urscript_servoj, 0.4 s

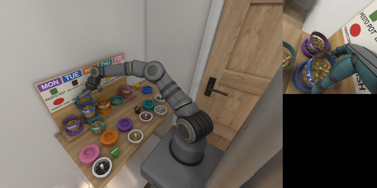R joints 21 56 50 63 -12 50 -50, 617 140 1003, 0 0 -100, 50 87 0, 81, tips 13 -12 103, 18 82 105, 3 82 105. Torso joints 586. Base. Camera 2 372 1486, 53 -62 -58, -77 -64 -2
servoj([0.3718, 0.9772, 0.8666, 1.1015, -0.2046, 0.8679, -0.8806])
rq_move(0)
set_thumb([0.013, -0.012, 0.103])
set_index([0.018, 0.082, 0.105])
set_middle([0.003, 0.082, 0.105])
set_torso([0.586])
set_base([0.000, 0.000, 0.0000])

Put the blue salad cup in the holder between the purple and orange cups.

servoj([0.3715, 0.9811, 0.8635, 1.1110, -0.2069, 0.8531, -0.8819])
rq_move(47)
set_thumb([0.013, 0.007, 0.107])
set_index([0.017, 0.070, 0.106])
set_middle([0.004, 0.075, 0.105])
set_base([0.000, 0.000, -0.0004])
